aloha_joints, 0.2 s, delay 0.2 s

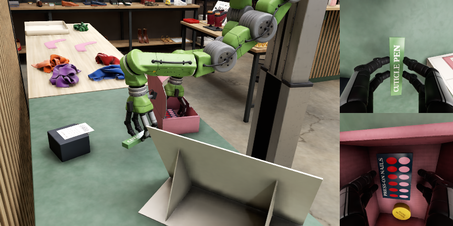R joints -30 -13 34 73 144 103 -6, 432 -12 25, 15 1 -99, -99 -7 -15, 91, tips 18 -52 147, 18 55 146, -18 56 146, -18 -52 147. L joints 9 34 9 53 131 123 78, 596 302 103, -8 9 -99, -63 76 12, 24, tips 18 20 146, 18 -20 146, -18 -20 146, -18 20 146. Torso joints 815. Base. Camera 708 1226 637, -20 -88 -43, -98 20 4
[0.150, 0.588, 0.148, 0.929, 2.293, 2.147, 1.355, 0.19, 0.018, 0.020, 0.146, 0.018, -0.020, 0.146, -0.018, -0.020, 0.146, -0.018, 0.020, 0.146, -0.529, -0.233, 0.593, 1.270, 2.513, 1.800, -0.101, 0.72, 0.018, -0.052, 0.147, 0.018, 0.055, 0.146, -0.018, 0.056, 0.146, -0.018, -0.052, 0.147, 0.815, 0.000, 0.000, 0.000]

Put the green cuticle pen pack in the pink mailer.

[0.167, 0.322, 0.330, 1.149, 2.177, 2.344, 1.004, 0.07, 0.018, 0.004, 0.140, 0.018, 0.004, 0.135, -0.018, 0.002, 0.136, -0.018, 0.000, 0.139, -0.531, -0.255, 0.619, 1.296, 2.493, 1.836, -0.118, 0.70, 0.018, -0.052, 0.147, 0.018, 0.053, 0.147, -0.018, 0.052, 0.147, -0.018, -0.052, 0.147, 0.815, 0.000, 0.000, 0.000]
